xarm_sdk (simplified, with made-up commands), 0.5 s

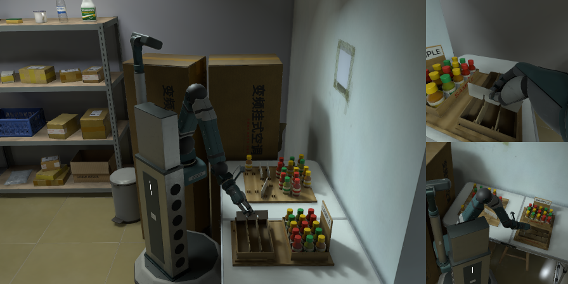R 21 -524 113, 38 -52 -77, -70 -70 13, 0, tips 16 41 124, 22 54 125, 4 53 125. Base. Camera -995 -1455 1063, 60 69 -41, 75 -66 -2
arm.set_servo_cartesian([21.2, -524.1, 113.2, 170.7, -39.0, -39.1])
arm.set_gripper_position(0)
arm.move_thumb(15.8, 40.6, 123.9)
arm.move_index(21.7, 53.6, 125.0)
arm.move_middle(3.8, 53.2, 125.4)
base.move(0.0, 0.0, 0.0)

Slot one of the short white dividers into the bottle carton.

arm.set_servo_cartesian([21.3, -523.6, 107.5, 170.8, -38.9, -39.1])
arm.move_thumb(17.4, 53.1, 119.5)
arm.move_index(20.7, 45.8, 121.8)
arm.move_middle(4.8, 47.2, 122.4)
